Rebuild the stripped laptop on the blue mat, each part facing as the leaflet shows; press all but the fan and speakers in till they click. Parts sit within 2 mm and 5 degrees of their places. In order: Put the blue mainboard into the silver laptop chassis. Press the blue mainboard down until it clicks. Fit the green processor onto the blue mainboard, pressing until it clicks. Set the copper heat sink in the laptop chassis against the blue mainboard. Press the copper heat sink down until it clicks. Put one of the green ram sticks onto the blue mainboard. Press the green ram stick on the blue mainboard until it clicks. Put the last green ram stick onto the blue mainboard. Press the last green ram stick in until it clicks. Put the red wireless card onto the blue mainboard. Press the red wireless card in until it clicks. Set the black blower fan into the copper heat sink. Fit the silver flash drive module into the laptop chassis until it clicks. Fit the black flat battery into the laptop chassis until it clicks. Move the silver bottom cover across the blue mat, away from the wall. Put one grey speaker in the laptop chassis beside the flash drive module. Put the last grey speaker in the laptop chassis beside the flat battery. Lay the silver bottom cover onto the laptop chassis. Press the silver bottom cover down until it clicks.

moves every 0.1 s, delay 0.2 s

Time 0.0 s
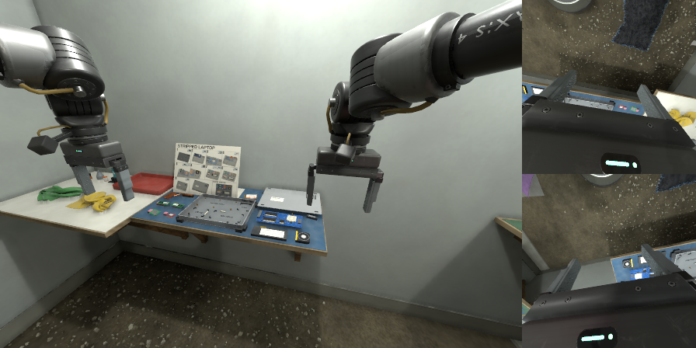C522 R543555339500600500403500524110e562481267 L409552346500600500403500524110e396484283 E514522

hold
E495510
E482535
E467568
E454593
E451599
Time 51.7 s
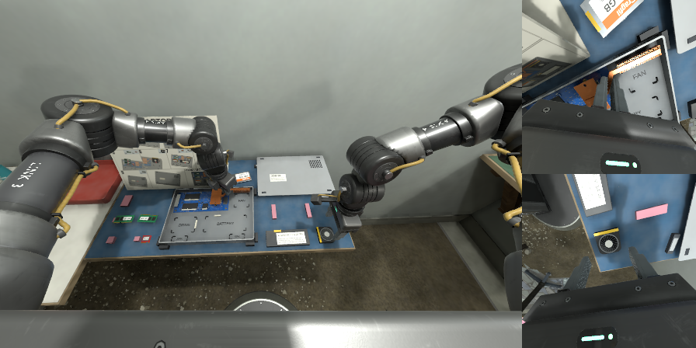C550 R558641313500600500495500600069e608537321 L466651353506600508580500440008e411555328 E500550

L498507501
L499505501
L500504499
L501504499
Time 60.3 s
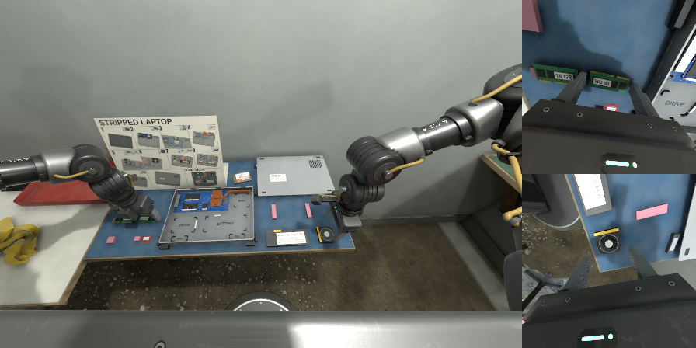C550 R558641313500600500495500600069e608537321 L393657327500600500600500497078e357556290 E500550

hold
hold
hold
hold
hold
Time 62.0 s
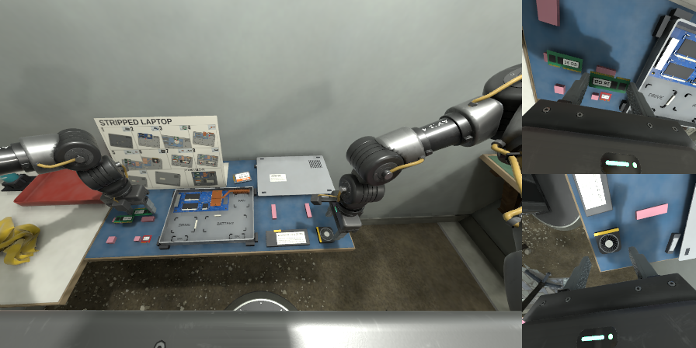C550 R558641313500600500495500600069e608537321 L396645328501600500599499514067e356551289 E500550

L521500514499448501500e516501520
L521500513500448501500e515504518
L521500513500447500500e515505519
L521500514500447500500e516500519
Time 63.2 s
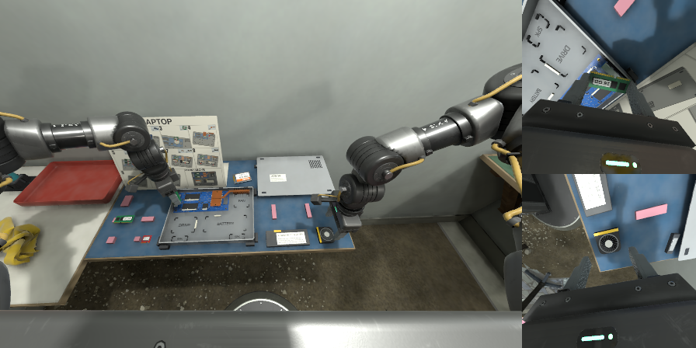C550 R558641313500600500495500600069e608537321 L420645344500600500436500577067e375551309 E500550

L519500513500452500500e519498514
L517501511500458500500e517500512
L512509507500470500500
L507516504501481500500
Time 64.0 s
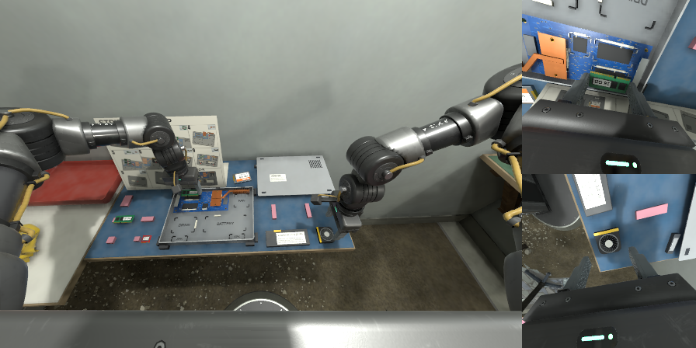C550 R558641313500600500495500600069e608537321 L430651351500600500400500496067e387555317 E500550

hold
hold
hold
L499503500500499500500
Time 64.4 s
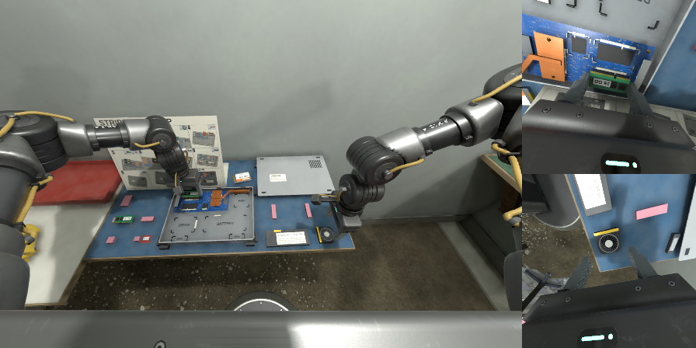C550 R558641313500600500495500600069e608537321 L430652351500600500400500496067e387557318 E500550

L499506500
L499507500
L500506500
L500505500
L500504500
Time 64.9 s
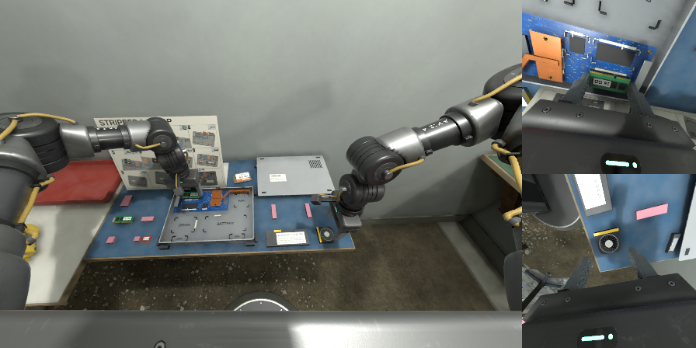C550 R558641313500600500495500600069e608537321 L430654351500600500400500495067e387558318 E500550

hold
hold
L500500500500500500510
L500499500500500500504
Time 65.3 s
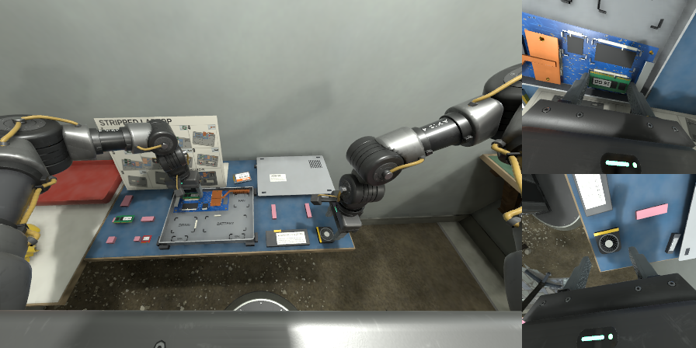C550 R558641313500600500495500600069e608537321 L430655351500600500400500495067e387559318 E500550

L500497500
L497496500
L499494500
L500494500
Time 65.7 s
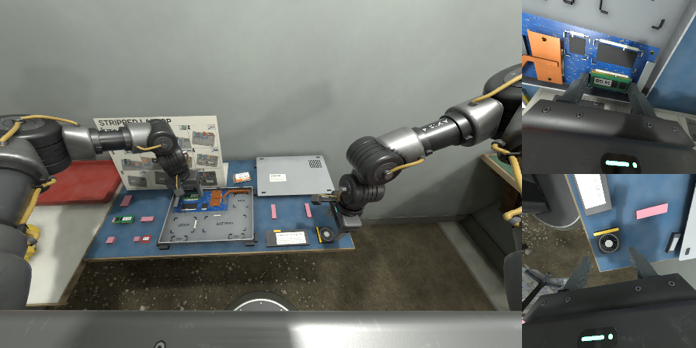C550 R558641313500600500495500600069e608537321 L430655351500600500400500495071e387559317 E500550

hold
hold
L500500499
L499500499500500500460
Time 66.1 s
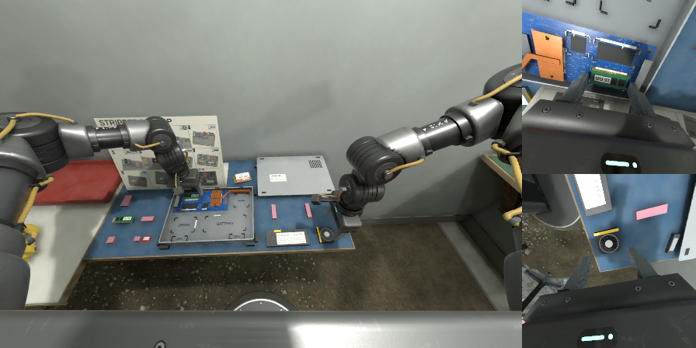C550 R558641313500600500495500600069e608537321 L430653351500600500400500495071e387558317 E500550

L500500500500500500460
L500500500500500500460
L500500500500500500473
hold
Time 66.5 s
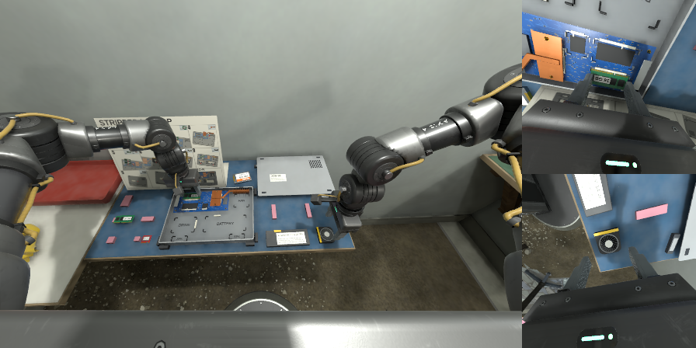C550 R558641313500600500495500600069e608537321 L430653351500600500400500495050e387558317 E500550

L500500500
hold
L500502500
L500504500
L500507500
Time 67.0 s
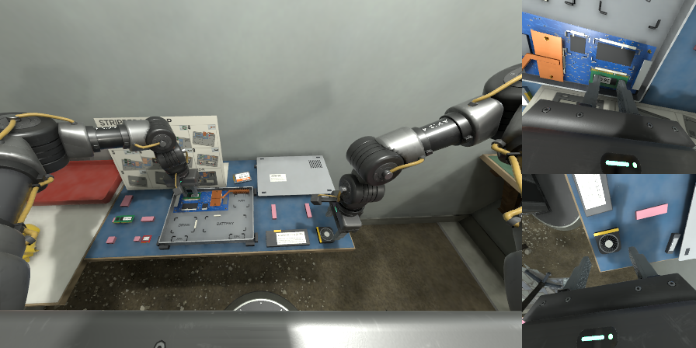C550 R558641313500600500495500600069e608537321 L430653351500600500400500495030e387558317 E500550

L500508500
L500508499
L500509500
L500510500
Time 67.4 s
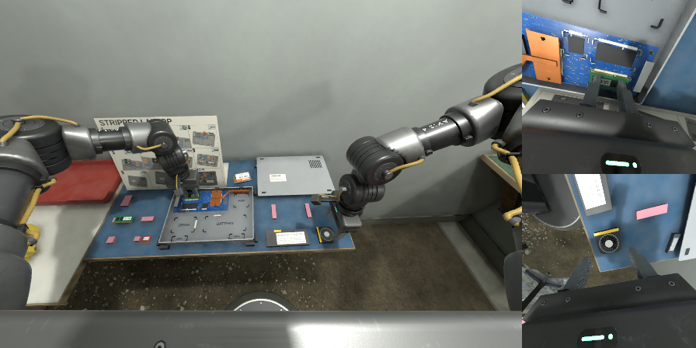C550 R558641313500600500495500600069e608537321 L430655351500600500400500495030e387559318 E500550

L500510500
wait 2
L500505499
L500500499
L500493499
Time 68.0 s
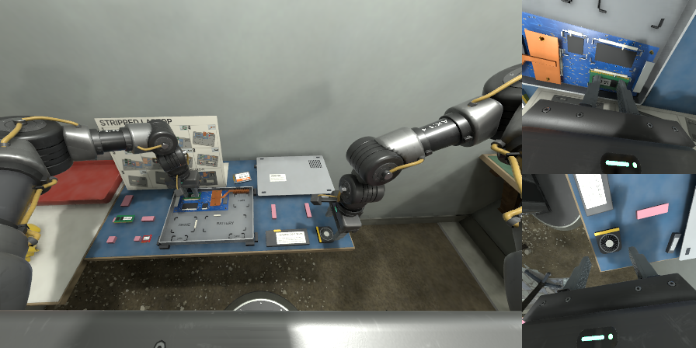C550 R558641313500600501495499600069e608537322 L429656352500600500400500495030e387560318 E500550

L500486499
L499476499501502500500e495482498
L496472497500507500504
L489478495500518500500
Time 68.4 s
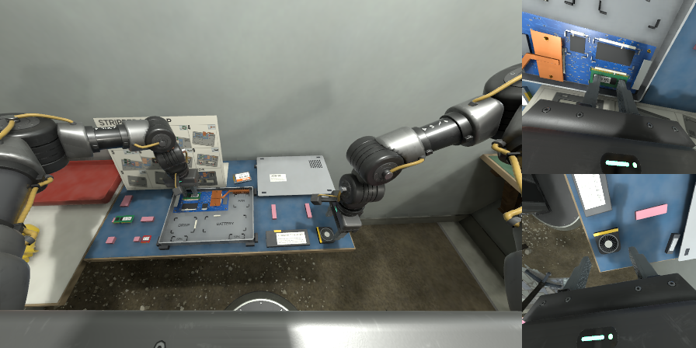C550 R558641313500600500495500600069e608537321 L430652351500600500400500495030e387558317 E500550

L482489492500529500509
L473497489500539500500
L469499487500546500505
L467500486500551501500e477491482
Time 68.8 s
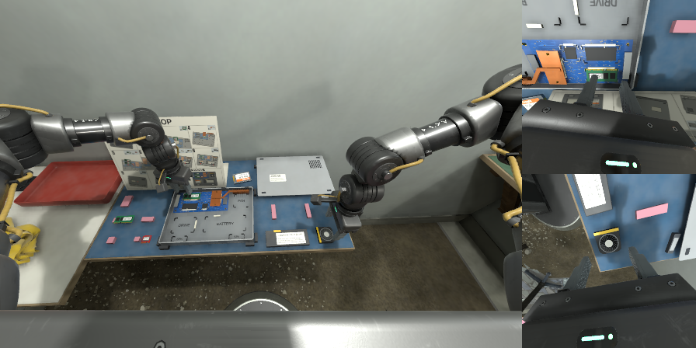C550 R558641313500600500495500600069e608537321 L424645349500600501403500524040e382552314 E500550

L468500486500552501506e478488482
L467500486499552501500
L467499486499551500505
L467501485500552500500
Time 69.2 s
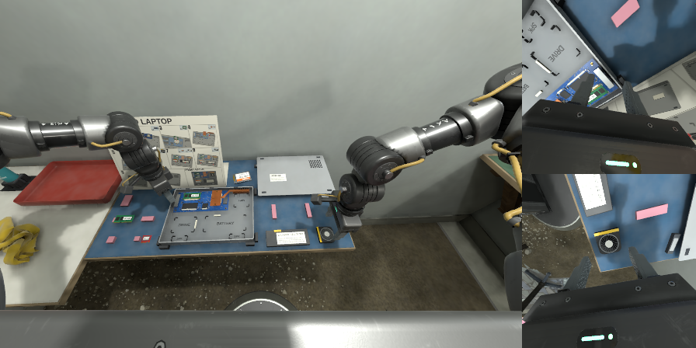C550 R558641313500600500495500600069e608537321 L412645343500600501440499580051e373548308 E500550

L467500486500552500506
L466500486500552501500e481493478
L467499486500552500505e482496477
L467500486500552500500
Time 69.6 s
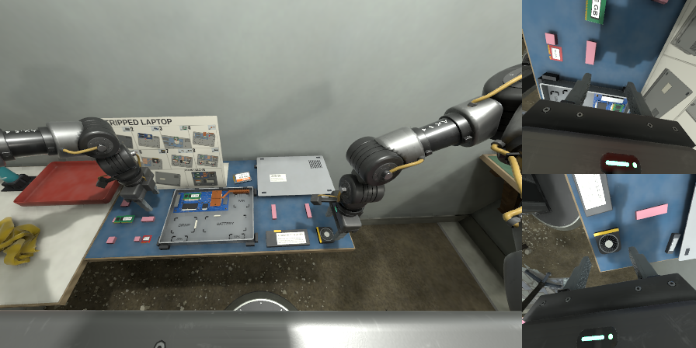C550 R558641313500600500495500600069e608537321 L399645338500600500506500600062e364546299 E500550

L467500486500552500505e479506472
L467500486500551501500
L467500486500550501505
L470500487500548500500
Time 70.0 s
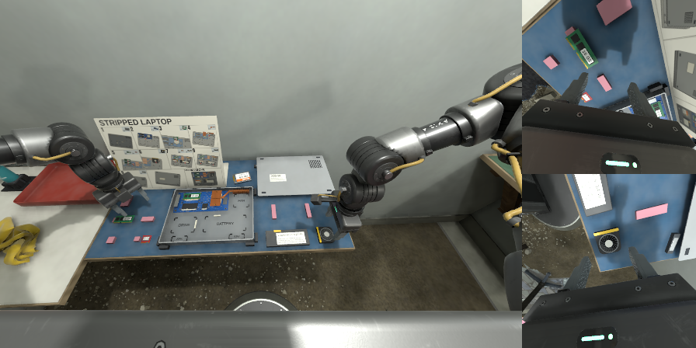C550 R558641313500600500495500600069e608537321 L385645332500600500570500572072e357546289 E500550

L473501488500543500500e487504477
L481505491500532500500e490508483
L487510495500520500500e497508493
L494512498500510500500
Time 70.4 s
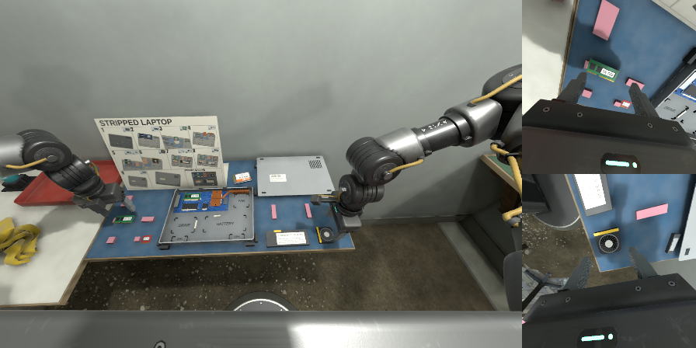C550 R558641313500600500495500600069e608537321 L374645327500600500598500518077e351547279 E500550

L498512500
L500508499
hold
hold
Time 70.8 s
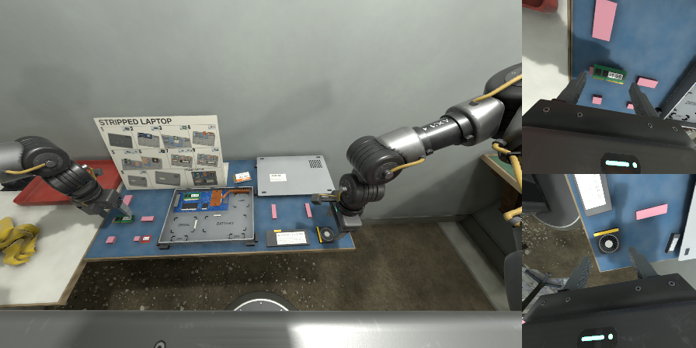C550 R558641313500600500495500600069e608537321 L372649326500600500600500505077e350549277 E500550

hold
hold
L501501501
L501504501
L501508500
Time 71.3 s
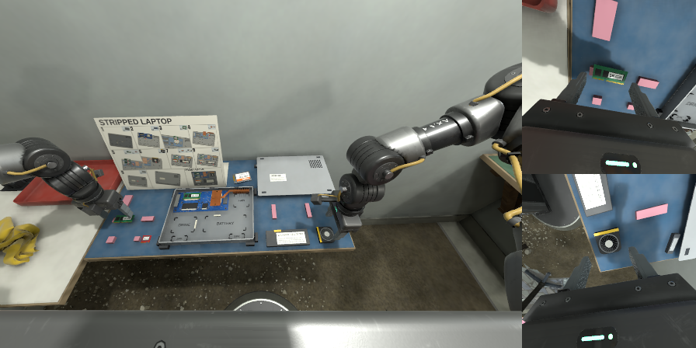C550 R558641313500600500495500600069e608537321 L372650326500600500600500505077e350550278 E500550

L500512500
L500514501
L500513501
L500510500
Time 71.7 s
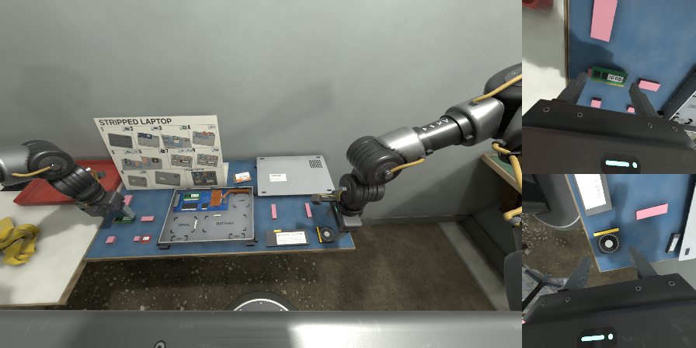C550 R558641313500600500495500600069e608537321 L372652326500600500600500505077e351551279 E500550

L501506500
L501503500
hold
hold
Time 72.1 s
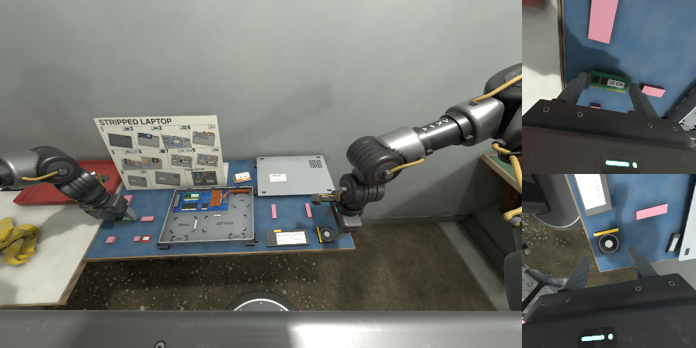C550 R558641313500600500495500600069e608537321 L372657326500600500600500505077e351553280 E500550

L500500500500501500485
hold
hold
hold
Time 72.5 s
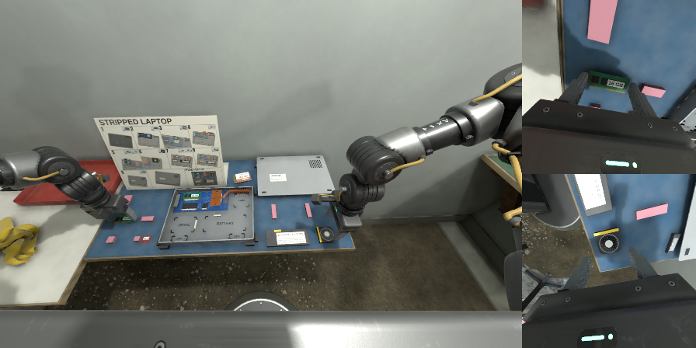C550 R558641313500600500495500600069e608537321 L372657326500600500600500504067e352553280 E500550

hold
L500500500500500500494
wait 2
L500493500
L500485500
L503474501
L508469502
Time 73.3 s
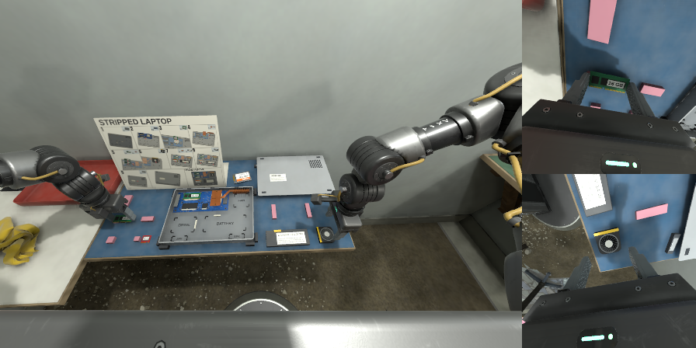C550 R558641313500600500495500600069e608537321 L372655326500600500600500504067e351553280 E500550

L521475505
L534486508
L549495511e519495532
L558498514e524494539
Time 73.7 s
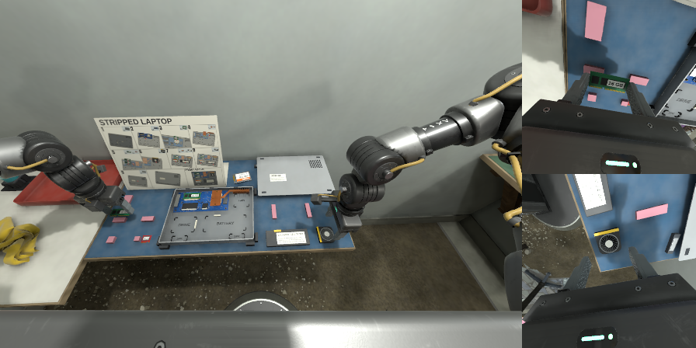C550 R558641313500600500495500600069e608537321 L377645328500600501600500504067e351549279 E500550

L563499515500499500500
L564500515
L564501514
L562500514500500499500
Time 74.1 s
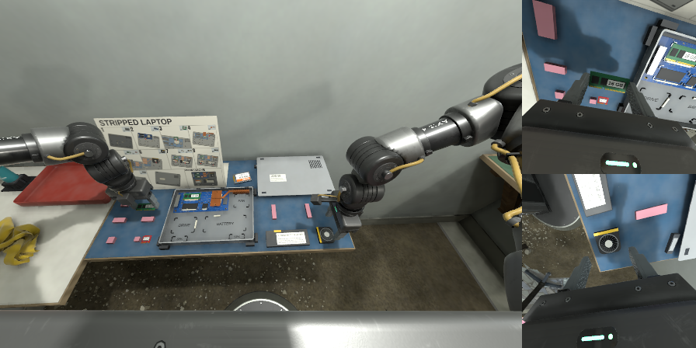C550 R558641313500600500495500600069e608537321 L400645333499600500600501505067e360547293 E500550

L556500512e540499535
L548502511e536500529
L533508508
L519515504
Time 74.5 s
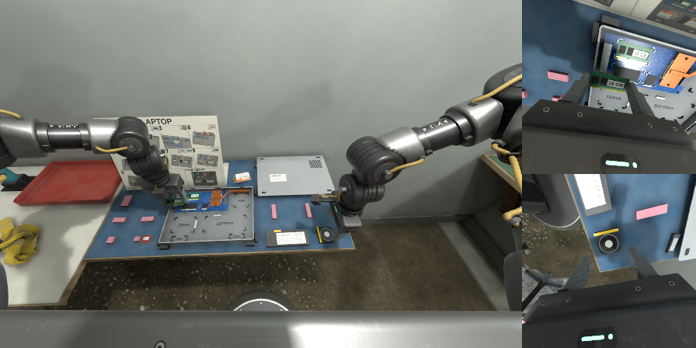C550 R558641313500600500495500600069e608537321 L423645339500600500600500505067e375548309 E500550

L507518502
L502515500
L500508500
L500503500
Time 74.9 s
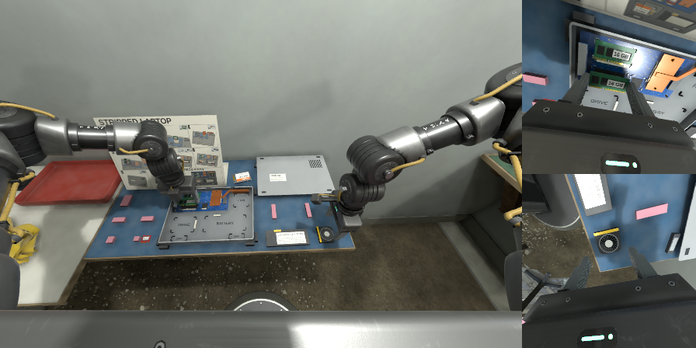C550 R558641313500600500495500600069e608537321 L430650340500600500600500505067e383551315 E500550

L500500500
hold
hold
L499502500
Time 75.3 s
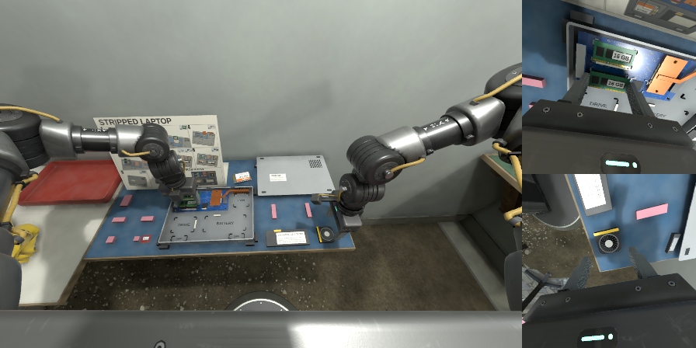C550 R558641313500600500495500600069e608537321 L430652340500600500600500505067e383552316 E500550

L499505499
L499506499
L500505499
L500505500
L500505500
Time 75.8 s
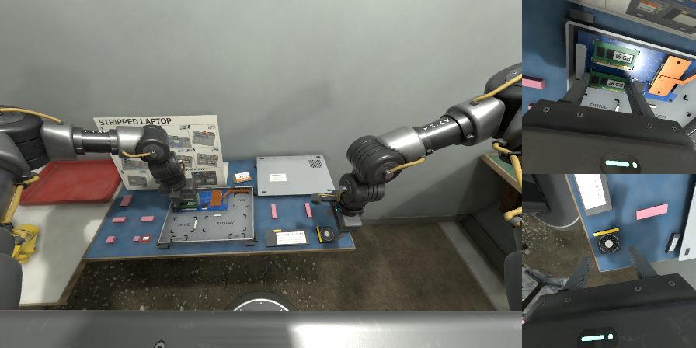C550 R558641313500600500495500600069e608537321 L430653340500600500600500505067e383553316 E500550

L500504500
L500503500
hold
hold
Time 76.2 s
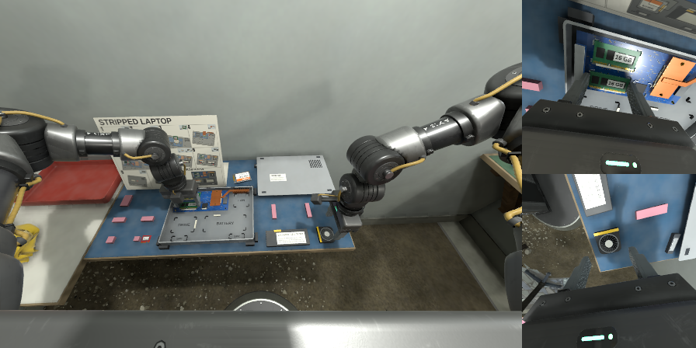C550 R558641313500600500495500600069e608537321 L430655340500600500600500505067e384555316 E500550

L500501500500500500510
L500500500500500500504
L500498500
L497496500500500500500
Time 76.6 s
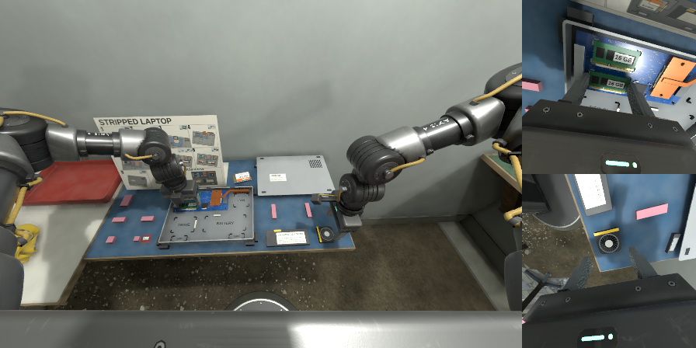C550 R558641313500600500495500600069e608537321 L430655340500600500600500505068e384555316 E500550

L498494500
L499494500
L499495500
hold
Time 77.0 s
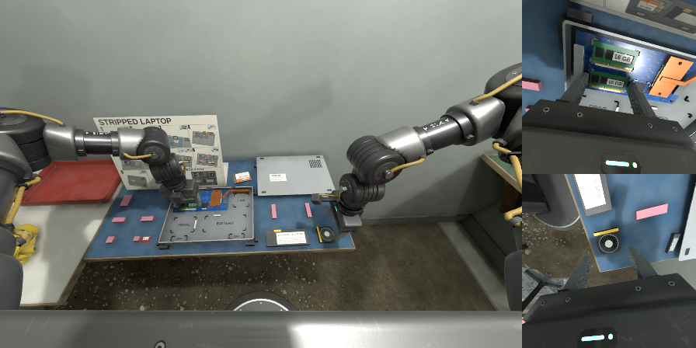C550 R558641313500600500495500600069e608537321 L430654340501600500600499505070e383554315 E500550

L500499499
L500500499500500500460
L500500500500500500460
L500500500500500500460
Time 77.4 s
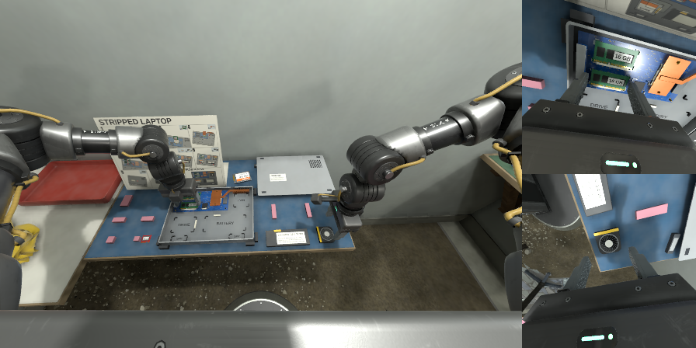C550 R558641313500600500495500600069e608537321 L430653340500600500600500505071e383553315 E500550

L500500500500500500473
hold
hold
hold
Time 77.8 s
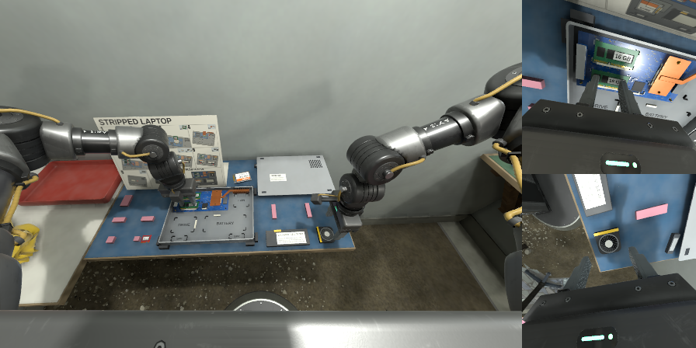C550 R558641313500600500495500600069e608537321 L430653340500600500600500505031e383553315 E500550

L500501499
L500503499
L500505500
L500507500
L501508500
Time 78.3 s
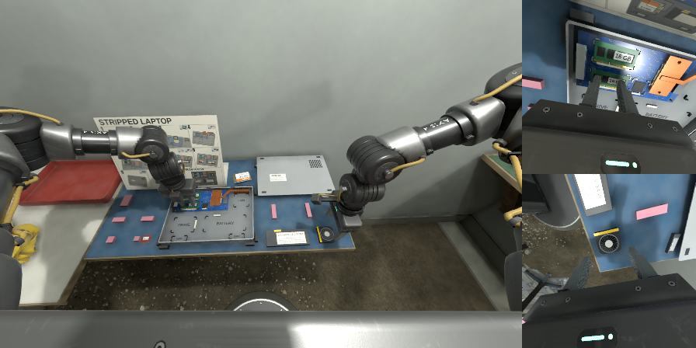C550 R558641313500600500495500600069e608537321 L430653340501600500600499505030e383554315 E500550

L500508500
L500510500
L500511500
L500510500499500500500
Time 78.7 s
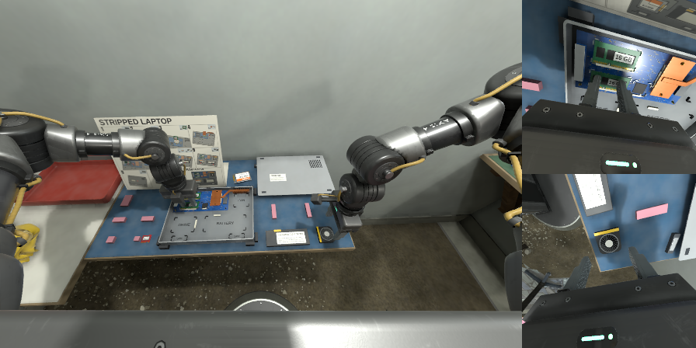C550 R558641313500600501495499600069e608537321 L430655341500600501600500505030e383555316 E500550

hold
hold
L500505500
L500500500
